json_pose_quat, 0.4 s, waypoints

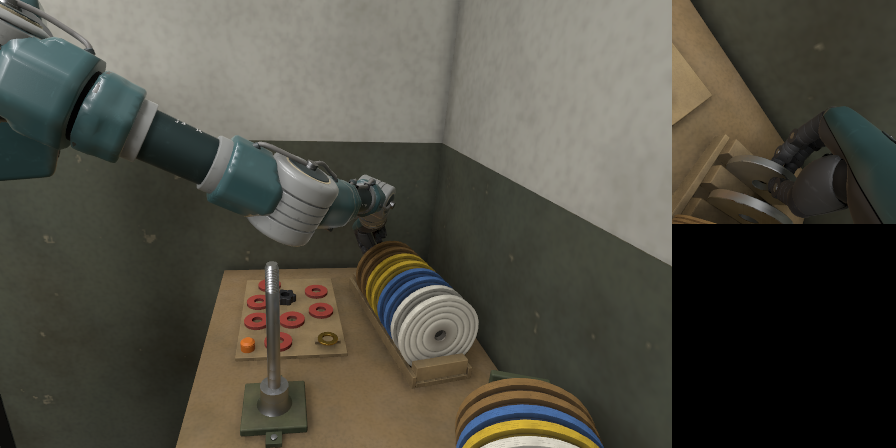R 691 35 88, 33 -8 -94, 25 97 0, 2, tips 15 38 124, 23 56 125, 6 56 125, -10 40 62, -21 40 56. Base. Camera 135 -718 527, 48 80 -36, 86 -50 4
{"arm": {"position": [0.691, 0.035, 0.088], "rotation": [0.170, 0.124, 0.977, -0.020], "gripper": 0.002, "thumb": [0.015, 0.038, 0.124], "index": [0.023, 0.056, 0.125], "middle": [0.006, 0.056, 0.125], "ring": [-0.010, 0.040, 0.062], "little": [-0.021, 0.040, 0.056]}, "base": [0.000, 0.000, 0.000]}

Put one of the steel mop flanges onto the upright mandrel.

{"arm": {"position": [0.691, 0.035, 0.132], "rotation": [0.170, 0.124, 0.977, -0.019], "gripper": 0.000, "thumb": [0.018, 0.063, 0.113], "index": [0.021, 0.042, 0.120], "middle": [0.006, 0.043, 0.119], "ring": [-0.010, 0.041, 0.057], "little": [-0.021, 0.041, 0.053]}}
